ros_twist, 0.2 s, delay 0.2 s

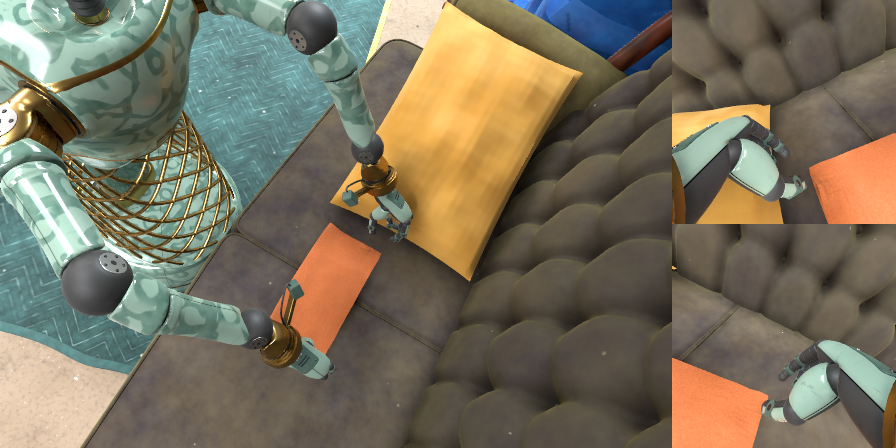R 536 -169 479, -2 30 -95, 97 -21 -9, 18, tips 12 18 104, 13 61 105, 5 37 62. L 532 95 480, -1 -30 -95, -97 -22 8, 17, tips 12 -19 104, 13 -60 105, 5 -37 62. Camera 539 -311 1317, -11 41 -91, 86 49 12

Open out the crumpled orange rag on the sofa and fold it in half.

right_twist: {linear: {x: -0.030, y: -0.006, z: 0.029}, angular: {x: 0.00, y: -0.01, z: 0.00}}
right_gripper: {position: 0.025}
right_thumb: {thumb_x: 0.000, thumb_y: 0.000, thumb_z: 0.000}
right_index: {index_x: 0.000, index_y: 0.000, index_z: 0.000}
right_middle: {middle_x: 0.000, middle_y: 0.000, middle_z: 0.000}
left_twist: {linear: {x: -0.036, y: 0.005, z: 0.029}, angular: {x: 0.00, y: 0.00, z: 0.00}}
left_gripper: {position: 0.026}
left_thumb: {thumb_x: 0.000, thumb_y: 0.000, thumb_z: 0.000}
left_index: {index_x: 0.000, index_y: 0.000, index_z: 0.000}
left_middle: {middle_x: 0.000, middle_y: 0.000, middle_z: 0.000}
